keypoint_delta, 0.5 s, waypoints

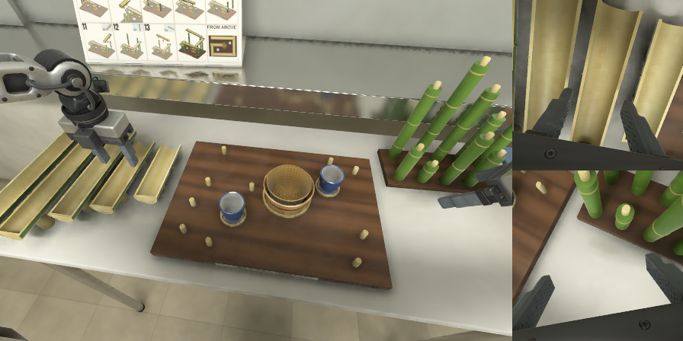R 405 400 274, -23 90 37, 86 0 52, 110. L -310 427 373, 0 100 0, 99 0 -14, 58. Base. Head 8 52. Camera 512, 0 78 62, 100 0 0

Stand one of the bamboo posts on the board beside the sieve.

R674527508491469577513470532 L500500500500500500500500500 B500500500 E500500
